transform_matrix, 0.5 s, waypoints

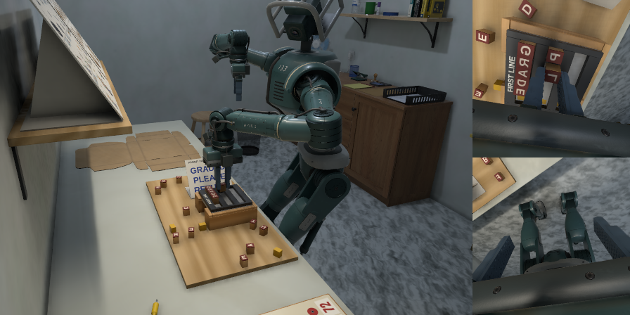R 272 -50 290, 0 0 -100, 0 -100 0, 110. L 347 357 103, 0 0 -100, -95 -30 0, 19. Base. Camera 386 1398 628, -7 -92 -39, -100 7 1
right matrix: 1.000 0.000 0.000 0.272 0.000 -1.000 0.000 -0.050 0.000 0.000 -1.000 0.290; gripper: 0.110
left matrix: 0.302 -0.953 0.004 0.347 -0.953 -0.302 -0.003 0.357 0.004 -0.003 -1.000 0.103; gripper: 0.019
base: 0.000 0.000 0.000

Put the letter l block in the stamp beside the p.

right matrix: 1.000 0.000 0.001 0.273 0.000 -1.000 0.001 -0.049 0.001 -0.001 -1.000 0.290
left matrix: 0.302 -0.953 0.004 0.349 -0.953 -0.302 -0.003 0.354 0.004 -0.003 -1.000 0.095; gripper: 0.009
